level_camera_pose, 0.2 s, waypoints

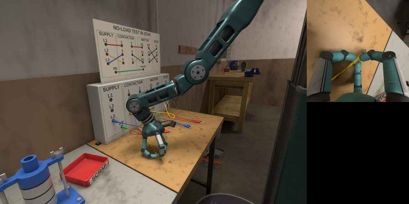R 10 376 495, 20 85 -49, -63 -27 -73, 11, tips 0 -14 136, 12 7 135, -13 7 136. Base. Camera 381, -1 27 96, 100 4 0
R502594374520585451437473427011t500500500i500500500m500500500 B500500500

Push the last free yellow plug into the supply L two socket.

R503595374521585451437474427000t500503498i498498499m504498497
